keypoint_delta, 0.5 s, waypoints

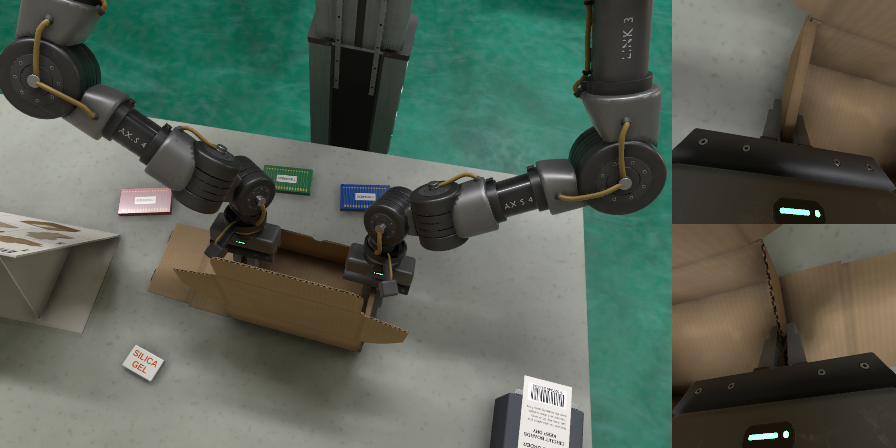R -135 919 329, -8 92 -38, -97 2 24, 10. L 87 919 269, -12 89 -45, -97 0 25, 9. Base. Camera 943, 3 90 43, 100 -3 0

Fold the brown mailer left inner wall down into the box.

R435416496540504530560512526 L502510497504500497496500499 B500500500
